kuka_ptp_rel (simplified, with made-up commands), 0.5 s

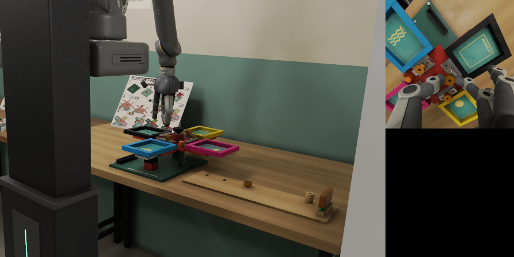R joints -21 49 -1 109 -4 26 -39, 532 170 960, 0 0 -100, 64 77 -1, 20, tips 0 -23 175, 30 95 177, 0 20 178, -30 99 175. Torso joints 975. Base. Camera -595 -775 1267, 79 57 -22, 59 -80 5

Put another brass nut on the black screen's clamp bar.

PTP_REL {A1 0.43, A2 2.72, A3 1.00, A4 -1.30, A5 -2.45, A6 -1.52, A7 -1.45}
GRIP(4.7)
SET_torso({t1 0.9})
